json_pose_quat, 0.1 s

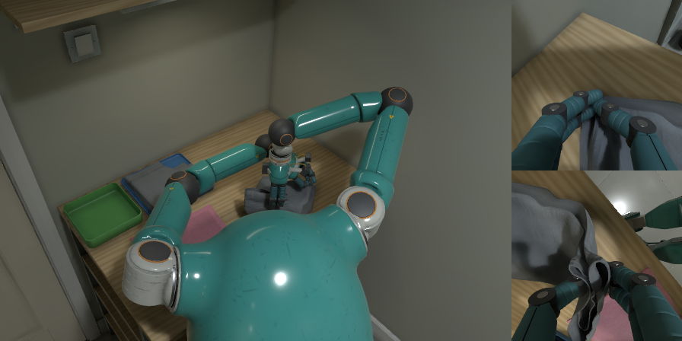R 332 -147 925, -8 2 -100, -93 36 8, 0, tips 0 -10 145, 12 4 147, -12 5 147. L 453 -326 841, -10 -67 -73, -86 43 -28, 0, tips 0 3 146, 12 -1 147, -12 -9 148. Base. Camera -436 239 1820, 68 -28 -67, -35 -94 4
{"right": {"position": [0.332, -0.147, 0.925], "rotation": [0.025, 0.564, -0.825, -0.030], "gripper": 0.000, "thumb": [0.000, -0.010, 0.145], "index": [0.012, 0.004, 0.147], "middle": [-0.012, 0.005, 0.147]}, "left": {"position": [0.453, -0.326, 0.841], "rotation": [0.219, 0.446, -0.817, 0.293], "gripper": 0.000, "thumb": [0.000, 0.003, 0.146], "index": [0.012, -0.001, 0.147], "middle": [-0.012, -0.009, 0.148]}, "base": [0.000, 0.000, 0.000]}

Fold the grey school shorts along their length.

{"right": {"thumb": [0.000, 0.016, 0.131], "index": [0.012, -0.016, 0.136], "middle": [-0.012, -0.016, 0.136]}, "left": {"position": [0.453, -0.324, 0.852], "gripper": 0.001, "thumb": [0.000, -0.010, 0.140], "index": [0.012, 0.009, 0.143], "middle": [-0.012, 0.004, 0.143]}}
